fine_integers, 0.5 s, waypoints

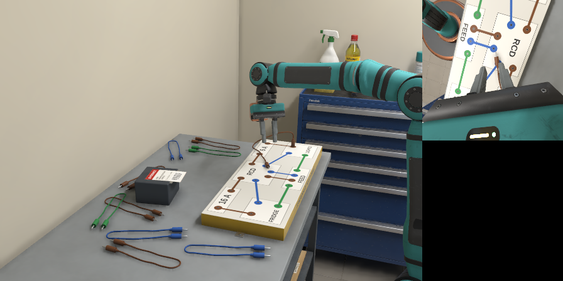R 474 -371 136, -4 40 -92, 99 11 0, 27. Base. Camera 721 1123 703, -3 -93 -35, -100 4 -1
47380,-37087,13552,-18771,-20924,-3908,2701,0,0,0

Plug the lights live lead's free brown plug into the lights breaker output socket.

48223,-36033,7925,-19023,-19707,-4963,2701,-14,11,-1
